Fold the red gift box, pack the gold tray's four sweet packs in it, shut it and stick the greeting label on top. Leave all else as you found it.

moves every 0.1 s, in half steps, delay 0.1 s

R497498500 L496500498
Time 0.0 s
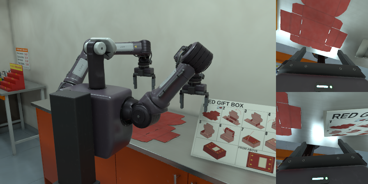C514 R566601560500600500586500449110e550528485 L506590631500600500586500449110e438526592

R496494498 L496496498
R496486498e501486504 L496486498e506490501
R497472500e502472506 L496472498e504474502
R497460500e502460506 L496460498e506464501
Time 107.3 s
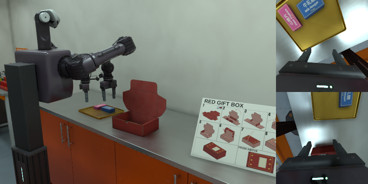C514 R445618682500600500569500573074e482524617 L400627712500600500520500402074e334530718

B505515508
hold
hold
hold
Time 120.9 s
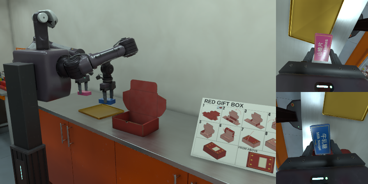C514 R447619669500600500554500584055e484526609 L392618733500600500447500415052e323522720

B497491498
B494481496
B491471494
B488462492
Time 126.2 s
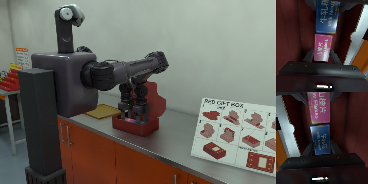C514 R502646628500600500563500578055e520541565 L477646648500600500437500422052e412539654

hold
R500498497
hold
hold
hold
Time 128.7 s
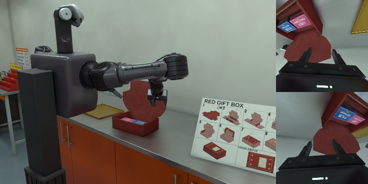C514 R528611622512570570402497519070e534538503 L466611671566570526461503592070e348537659

hold
R500500500 L501500501
R517508526500498500500 L522508523501502499500
R533518553500494500500 L543516545501506499500
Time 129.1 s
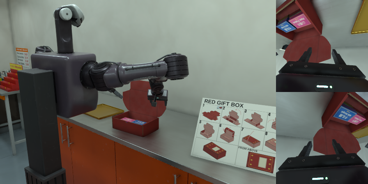C514 R528611623512570570402497519070e535538503 L467611672566570526461503592070e349537659

R528520561 L553518543500506500500
R512514549500496500500 L543512524
R486502515 L515502490
R467492480 L489494462
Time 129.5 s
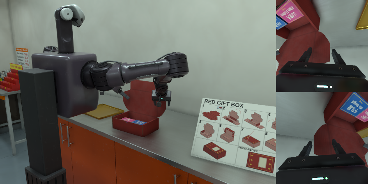C514 R534615635509571570401497515070e536538515 L478615680567570524464503593070e359538662

R456490465 L475492450501500499500e487494496
R455494469e498496493 L478494450
R448496482501498501500 L492496447500504500500
R440496494501494501500 L506498440499506499500
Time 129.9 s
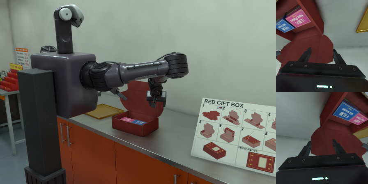C514 R525614628510571570401498516071e536538511 L473614671567570525463501593071e356537661

R438496505501492501500 L518496440499508499500
R438498511501490501500 L523498442499512499500
R446500520501486501500 L534498452499514499500
R463498525501478501500 L533498468499520499500
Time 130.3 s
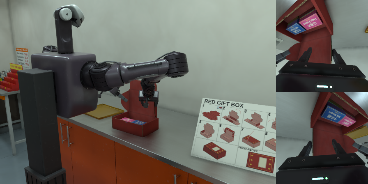C514 R513614629506570571401497510070e536538513 L476614659569570520470502595070e359537662

R517500494501462501500 L491498513499538499500
R569500455501446501500 L443500556499556499500
R590500447503430503500e496520445 L429500576497570497500e434524486
R588500458502422504500e503516506 L441500579497578497500e493520502
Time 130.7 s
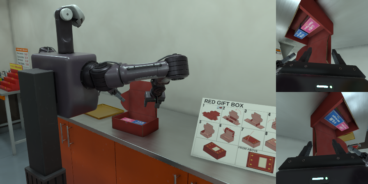C514 R520614626482570569402497478070e536539508 L472614665572570496502503600070e353539660

R581504483502426504500 L466504578497574497500
R572504507502432504500 L492504574497568497500
R553502528502446504500 L515502560497554497500
R533500541501464501500 L534498540499536499500
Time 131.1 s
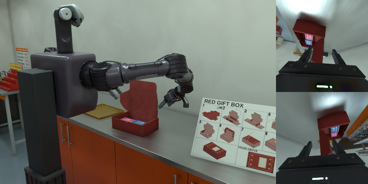C514 R537615624447568551428495431070e536540518 L467615682561567459552505585070e360540662

R511496529500480500500 L526496516500520500500
R497494509500492500500 L508494500
hold
hold
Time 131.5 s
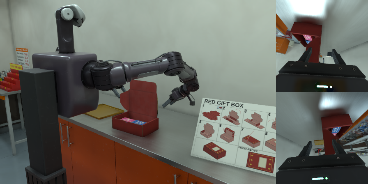C514 R540615630440567544438495422070e534539535 L472615686555567450563505577070e376539664

R489500503503502497476 L505500491503500497476
R478500512504500496500 L516502482504500496500
R467500518503500497500 L524500471
R457496523 L528498464
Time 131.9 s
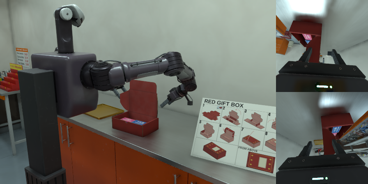C514 R537615632441567545437497422062e535539534 L474615683557567452563502578062e375540664

R451498520 L531498458
R450496519 L529498456
R450498522 L531498455
R450498527 L537498458
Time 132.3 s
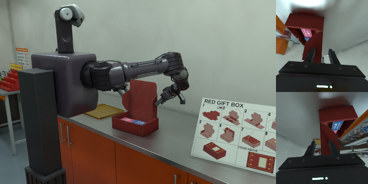C514 R527615637442567545437498422046e535540534 L481615675557567452563502578046e377540664

R452498532 L541498459
R459498530 L540498463
R474498519 L525498476
hold
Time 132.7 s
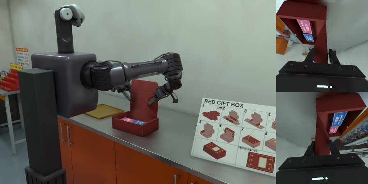C514 R518615643441567545437497422046e534541538 L489615667556567452563503577046e381541664

hold
R497498497
hold
hold
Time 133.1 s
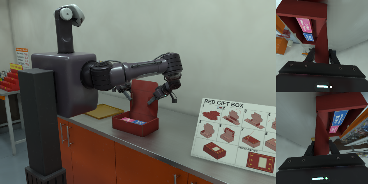C514 R517615643441567545437498422046e534541538 L489615666557567452563502577046e381541664

R499500499500500500460 L499500499500500500460
R499500499500500500460 L499500499500500500460
R499500499500500500460 L499500499500500500460
L499498499500500500460
L497498497500500500490
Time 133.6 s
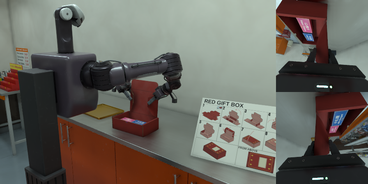C514 R517615643441567545438497422046e534541539 L489615666557567451563503577030e382541664

R499498499500502500490 L497498497500500500492
R496496496500500500490
R496496496500500500490 L497498497501500499492
R497496497500500500490 L499498499501500499480
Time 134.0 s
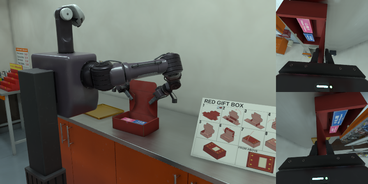C514 R517615643441567545437497422023e534541539 L489615666556567451564503577020e382541664

R499498499501500499490 L498498496500500500500
R497498497501500501495
R496498496501500501495
R497498497500500500486
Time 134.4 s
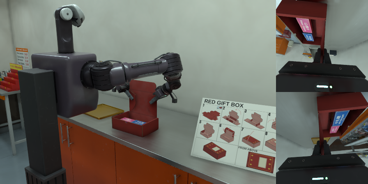C514 R517615643441567545437498422014e534541538 L489615666556567451564502577008e382541664

hold
hold
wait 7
R496498499500500500538 L499498501500496500540
L499498501500496500540
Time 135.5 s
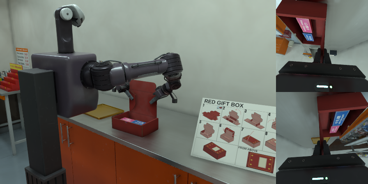C514 R518615643441567545437498422008e534541538 L489615666556567451564502576008e382541664

L500498500500498500540
L499498499500498500540
L499500499500498500532
hold
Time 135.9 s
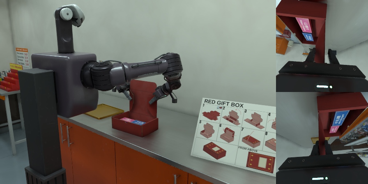C514 R517615643441567545438498422025e534541539 L489615666556567451564503577048e382541664

hold
hold
L498498496
hold
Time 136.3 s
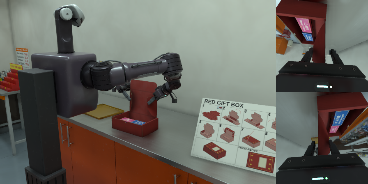C514 R517615644441567545437498422046e534541539 L489615667556567451563503577060e382541664

hold
L499498499
R512496487 L486494509
R537490469 L464490530
R555484458 L447486546
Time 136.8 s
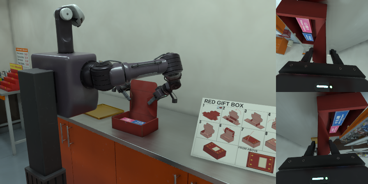C514 R518615643441567545438498422046e534541538 L488614667556567451563503577060e381541664

R558482455 L442482547
R548498466 L453462539512500505500
R531528488500498500500 L473426527532500516500
R517548502499496499500 L496402507549496524500
